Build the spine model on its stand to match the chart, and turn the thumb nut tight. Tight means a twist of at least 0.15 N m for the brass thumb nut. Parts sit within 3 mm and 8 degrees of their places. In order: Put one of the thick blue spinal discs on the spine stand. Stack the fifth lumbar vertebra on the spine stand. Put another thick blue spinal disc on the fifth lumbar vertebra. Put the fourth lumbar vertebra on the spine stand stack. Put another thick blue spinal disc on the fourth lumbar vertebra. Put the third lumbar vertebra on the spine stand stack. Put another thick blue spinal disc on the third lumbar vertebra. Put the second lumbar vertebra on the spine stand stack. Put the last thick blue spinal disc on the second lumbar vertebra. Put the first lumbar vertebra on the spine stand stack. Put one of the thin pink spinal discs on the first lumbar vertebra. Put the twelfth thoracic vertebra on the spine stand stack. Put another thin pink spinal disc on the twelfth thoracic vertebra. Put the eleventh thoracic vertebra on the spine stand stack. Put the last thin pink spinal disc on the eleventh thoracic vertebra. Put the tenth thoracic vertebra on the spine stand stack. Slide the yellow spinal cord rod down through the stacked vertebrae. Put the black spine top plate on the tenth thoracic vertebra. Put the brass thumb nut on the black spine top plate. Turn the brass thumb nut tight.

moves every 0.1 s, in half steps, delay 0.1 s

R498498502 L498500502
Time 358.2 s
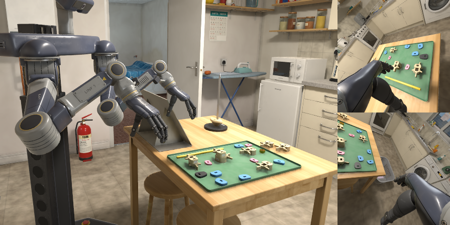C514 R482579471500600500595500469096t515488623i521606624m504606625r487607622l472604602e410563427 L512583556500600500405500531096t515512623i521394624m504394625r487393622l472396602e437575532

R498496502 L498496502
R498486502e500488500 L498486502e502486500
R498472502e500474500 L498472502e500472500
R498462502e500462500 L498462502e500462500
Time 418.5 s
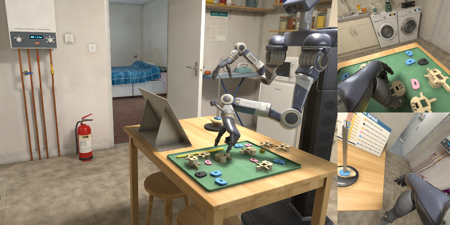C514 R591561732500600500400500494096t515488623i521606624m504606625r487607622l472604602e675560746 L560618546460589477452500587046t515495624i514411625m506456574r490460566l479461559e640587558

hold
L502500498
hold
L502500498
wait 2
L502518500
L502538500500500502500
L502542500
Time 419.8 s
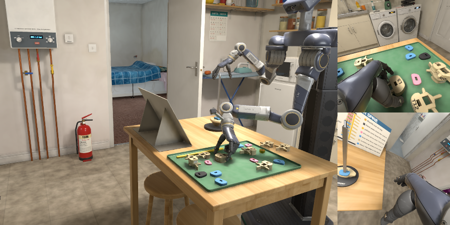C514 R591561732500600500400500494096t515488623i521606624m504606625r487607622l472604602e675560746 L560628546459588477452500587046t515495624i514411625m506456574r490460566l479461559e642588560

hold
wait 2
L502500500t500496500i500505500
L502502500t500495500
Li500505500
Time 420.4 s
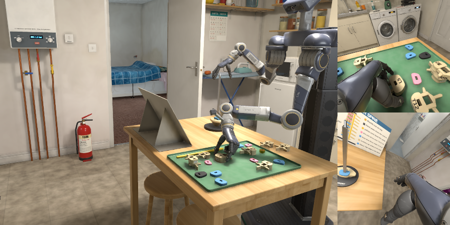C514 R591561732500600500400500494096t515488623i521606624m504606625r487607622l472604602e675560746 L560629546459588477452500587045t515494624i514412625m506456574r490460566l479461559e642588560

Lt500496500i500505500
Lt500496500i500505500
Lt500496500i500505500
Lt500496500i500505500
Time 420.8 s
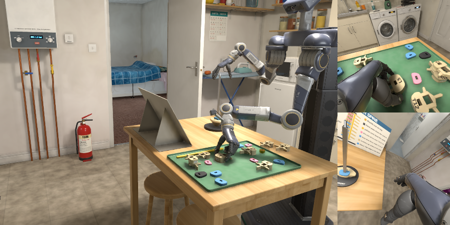C514 R591561732500600500400500494096t515488623i521606624m504606625r487607622l472604602e675560746 L560629546459588477452500587036t515489624i514419625m506456574r490460566l479461559e642588560

Lt501500500i501501500
Lt501494500i501507500m500500499r500500499l500500499
Lt501487499i502513499m500500497r500500497l500500497
Lt501482498i502517498l501500497
L502496500i502516497m500500497r500500497
L502476500t501481497i502518497m500500497r500500497l501499498
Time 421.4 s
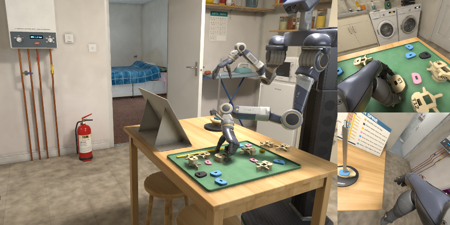C514 R591561732500600500400500494096t515488623i521606624m504606625r487607622l472604602e675560746 L560629546459588477452500587032t515487624i515422626m506456572r490460563l479461557e642588560

L501450504500502500500m500500497l500500498e492494489
L502424520500514500500t501481497i501518497m500500497r500500497l500500498e496496487
L501410540500530500500m500500497r500500497l500500498e502498489
L501408559500544500500e507500493
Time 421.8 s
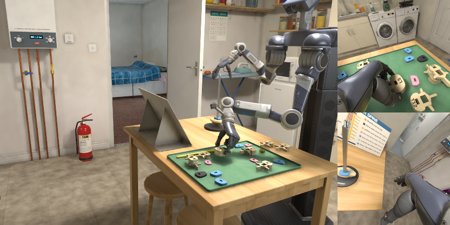C514 R591561732500600500400500494096t515488623i521606624m504606625r487607622l472604602e675560746 L560619549458588479456500590032t515486624i516422626m506456568r490460560l479461555e642588558

L501416571500554500500m500500497r500499498l500499498e507500493
L501426575500558500500e505500493
L499436573500558500500e501498492
L499442571500558502500m500499498r499499498l500499499e498496490
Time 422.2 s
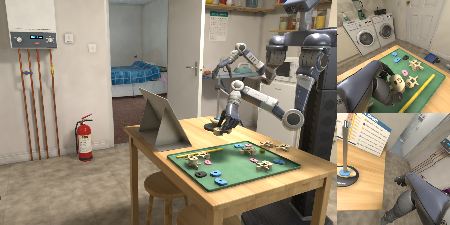C514 R591561732500600500400500494096t515488623i521606624m504606625r487607622l472604602e675560746 L560600564453588497493500600032t515486624i515422626m506456565r491459558l479460552e643588557

L498446569500558502500e494494489
L500450567500558500500e490492488
L500454567502558500500e485488486
L498456565502558500500r500498499l500499500e481486485
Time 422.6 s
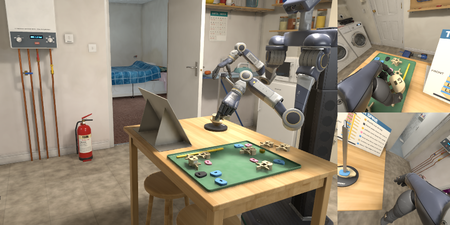C514 R591561732500600500400500494096t515488623i521606624m504606625r487607622l472604602e675560746 L560588581456588517537500593032t515486624i515422626m506455563r490458556l478459551e641586554

L498456565500558500500e477482484
L498456565500560502500e472480483
L498458565500560502500e469478483
L500460565502558500500e465474484
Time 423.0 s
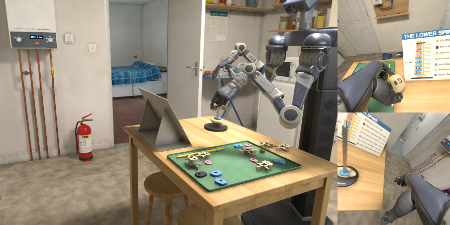C514 R591561732500600500400500494096t515488623i521606624m504606625r487607622l472604602e675560746 L559578597469588535574500567032t515486624i515422626m506455563r490457556l478458551e636582551

L498460565502558500500e461468487
L498460567500558500500e458466491
L498460567500558500500e454464494
L498462569502558500500e453462498
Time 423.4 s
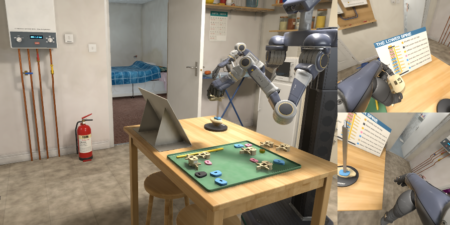C514 R591561732500600500400500494096t515488623i521606624m504606625r487607622l472604602e675560746 L559570613487589545596500528032t515486624i515422626m506455563r490457556l478458551e627575548

L498462569502558500500e450458505
L499462571502558502500
L499460573502558502500
L499460575500558500500
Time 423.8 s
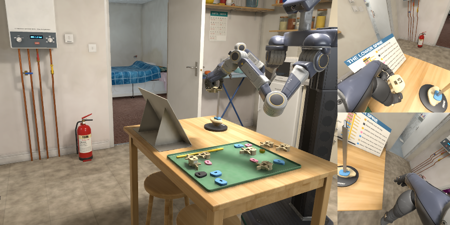C514 R591561732500600500400500494096t515488623i521606624m504606625r487607622l472604602e675560746 L559562629508588546598500483032t515486624i515422626m506455563r490457556l478458551e616566550

L500460579500558500500
L503460583502558500500
L506460586502558500500
L507458592500558500500
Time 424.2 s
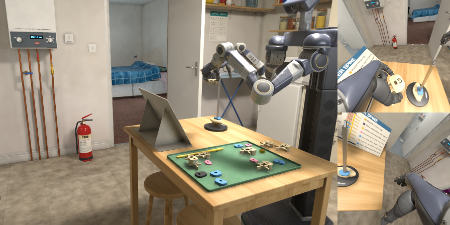C514 R591561732500600500400500494096t515488623i521606624m504606625r487607622l472604602e675560746 L560553647528588538581500441032t515486624i515422626m506455563r490457556l478458551e603554560

L509454596500556502500
L515456595502552502500
L520460588502546502500e487428598
L524472563500534502500e496442570
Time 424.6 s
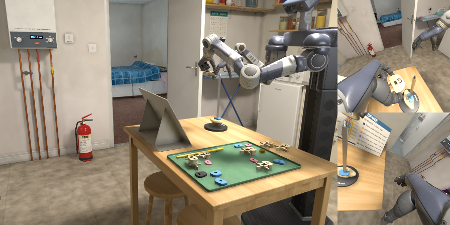C514 R591561733500600500400500494096t515488623i521606624m504606625r487607622l472604602e675560746 L562543668541588523548500412032t515486624i515422626m506455563r490457556l478458551e595538581

L525486534500520502500e501472540
L516494509500508500500
hold
hold
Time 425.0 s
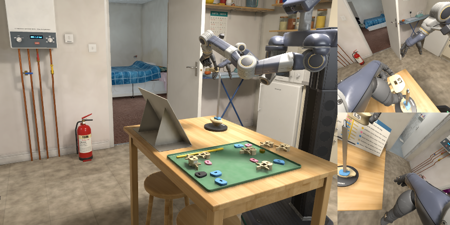C514 R591561732500600500400500494096t515488623i521606624m504606625r487607622l472604602e675560746 L566539677544588515531500405032t515486624i515422626m506455563r490457556l478458551e595530592

L502500498
hold
hold
L504500497
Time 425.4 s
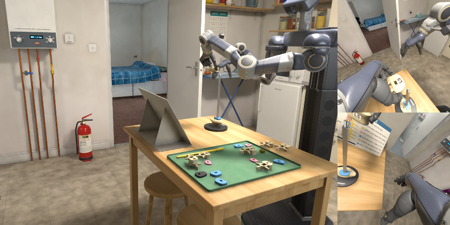C514 R591561732500600500400500494096t515488623i521606624m504606625r487607622l472604602e675560746 L566539677544588515532500405032t515486624i515422626m506455563r490457556l478458551e595530592

L506500497
L504498497
hold
hold
hold
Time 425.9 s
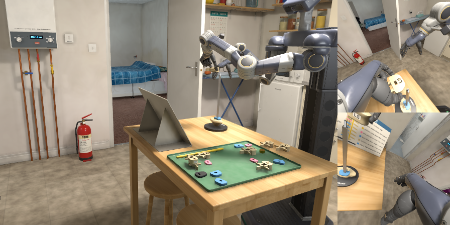C514 R591561732500600500400500494096t515488623i521606624m504606625r487607622l472604602e675560746 L566539677544588515532500405032t515486624i515422626m506455563r490457556l478458551e595531592

L521500494
L537502493500502500500
L539502493
L535502492498502500500
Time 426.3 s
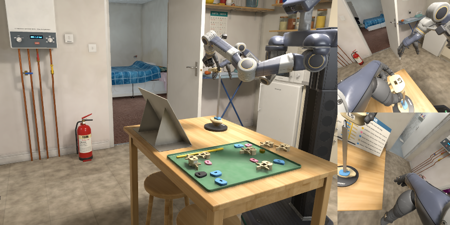C514 R591561732500600500400500494096t515488623i521606624m504606625r487607622l472604602e675560746 L571540677544588515531500405032t515486624i515422626m506455563r490457556l478458551e595533590

L525500493
L514500497
L506506499
L504512497
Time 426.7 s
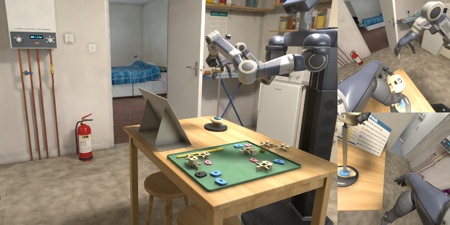C514 R591561732500600500400500494096t515488623i521606624m504606625r487607622l472604602e675560746 L575541676544589513531499405032t515486624i515422626m506455563r490457556l478458551e595536588

L504516497
L504518497
L504522497
L502526498
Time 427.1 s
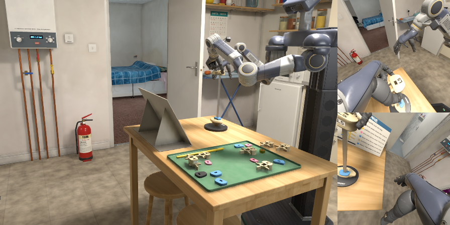C514 R591561732500600500400500494096t515488623i521606624m504606625r487607622l472604602e675560746 L576545676544589513531499405032t515486624i515422626m506455563r490457556l478458551e596539588

L502536498
L504550497
L504568499e512536488
L504584499e516542487
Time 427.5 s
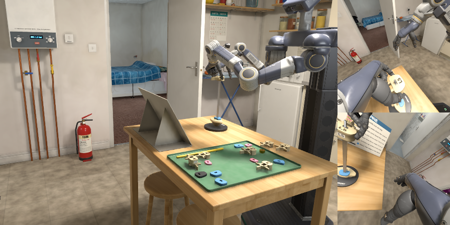C514 R591561732500600500400500494096t515488623i521606624m504606625r487607622l472604602e675560746 L575555676544589514531499405032t515486624i515422626m506455563r490457556l478458551e597544587

L504590499e519546491
L502590500
L502590500
L504590499
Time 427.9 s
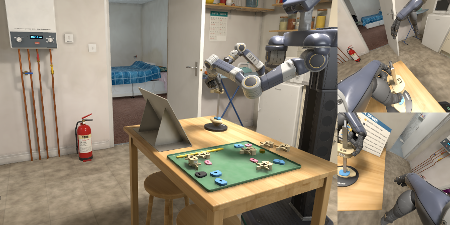C514 R591561732500600500400500494096t515488623i521606624m504606625r487607622l472604602e675560746 L575575676545588513530499405032t515486624i515423626m506455563r490457556l478458551e601554584

L504590499
L504590499
L504590499e518526501
L502588500
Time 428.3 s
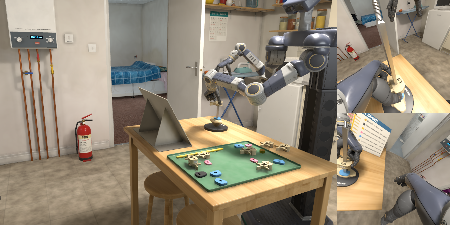C514 R591561732500600500400500494096t515488623i521606624m504606625r487607622l472604602e675560746 L575595676545588513531499405033t514486624i515423626m506455563r490457556l478458551e606562584

L502574500
L504558499
L504536499
L504518499
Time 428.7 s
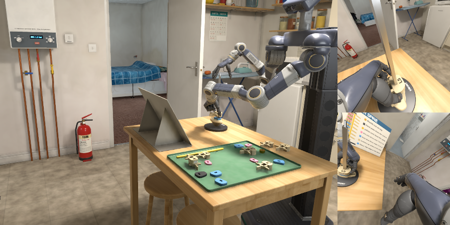C514 R591561732500600500400500494096t515488623i521606624m504606625r487607622l472604602e675560746 L576611676545588513531499405032t514486624i515423626m506455563r490457556l478458551e609567586

hold
hold
L502500500t502486499i502514498
L502502500t501495500i501505500
L504500499t500501500i500499500
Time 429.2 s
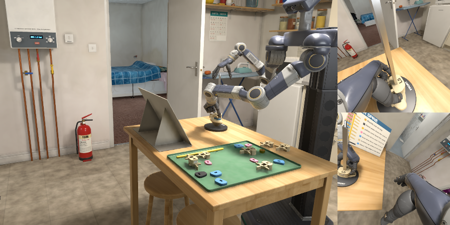C514 R591561732500600500400500494096t515488623i521606624m504606625r487607622l472604602e675560746 L575612676544589514531499405033t515487625i515423626m506455563r490457556l478458551e610567586

L504494497t499502500i499498500
L497480496t500503500i500496500
L488464490t500504500i500496500
L473458474t500506500i500492500m500501505r500502504l501502503
L465466453500496500500t500504500i500494500m500501506l500501503
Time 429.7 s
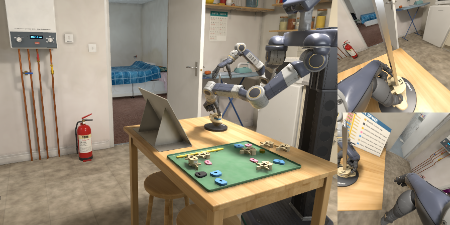C514 R591561733500600500400500495096t515488623i521606624m504606625r487607622l472604602e675560746 L574609675544589513530499405038t514490625i515419626m506455563r490457556l478458551e609566586

L470478424500486502500m500500506r500502507l500501504
L482490400500478502500t501500500m500500506r500500504l500501502e525530414
L500500386498470502500m500500505r500500502l501502504
L514504386499464504500m500501504r500500502
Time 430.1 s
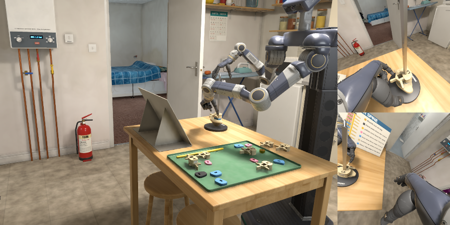C514 R591561732500600500400500494096t515488623i521606624m504606625r487607622l472604602e675560746 L567604660542589518540500408045t515494625i515413626m506456570r490459562l478460555e611568574

L524508388497462505500r500500502l501501504
L531510389496460503500m500500501l500500502
L537512392496458503500r500500502
L541514393496458503500e626552489
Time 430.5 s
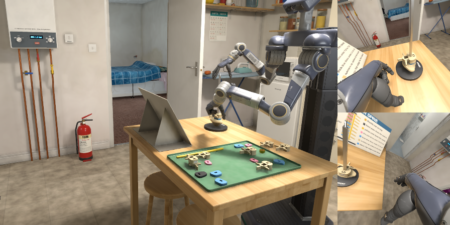C514 R591561732500600500400500494096t515488623i521606624m504606625r487607622l472604602e675560746 L571605635532591528565500424044t515494625i515413626m506457574r490459564l479461559e631582557

L544516394494458503500r500501501
L546518396494460503500r500501501
L548522398494462501500
L549528402494466501500
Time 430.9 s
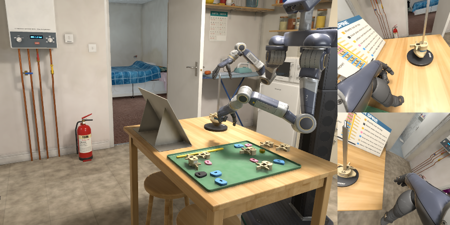C514 R591561732500600500400500494096t515488623i521606624m504606625r487607622l472604602e675560746 L580609612519592534586501449044t515494625i515413626m506456574r490460566l478461559e661593562

L547534412496472501500
L542538427496478499500
L530540450495488497500
L517534472498496498500
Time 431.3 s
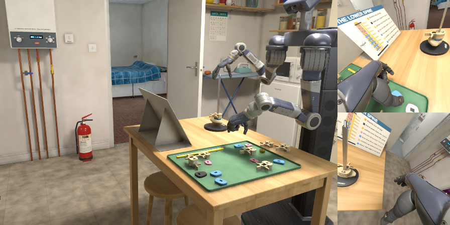C514 R591561733500600500400500495096t515488623i521606624m504606625r487607622l472604602e675560746 L589615593509593536596501471044t515494625i515413626m506456574r490460566l478461559e676594590

L508520488
hold
hold
L504500499
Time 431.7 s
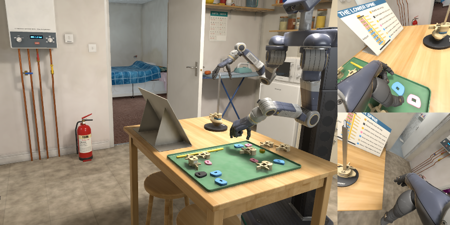C514 R591561732500600500400500494096t515488623i521606624m504606625r487607622l472604602e675560746 L591620590509593535596500473044t515494625i515413626m506456574r490460566l478461559e677593594

hold
L502502498t500497500i500503500
L500518498
L500534498t500498500i500502500
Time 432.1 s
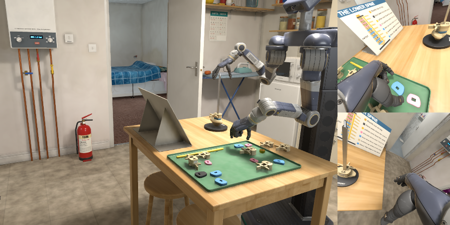C514 R591561732500600500400500494096t515488623i521606624m504606625r487607622l472604602e675560746 L591621590509593535596500473043t515493625i515414626m506456574r490460566l478461559e677593594

L502538500t500496500i501504500
L502536500t500489499i501511499m500500497r500500497l501499498
L502528498t500498500i500502500m500501500r500499500l501500500
L502516498t500503500i500496500m500500501r500500501
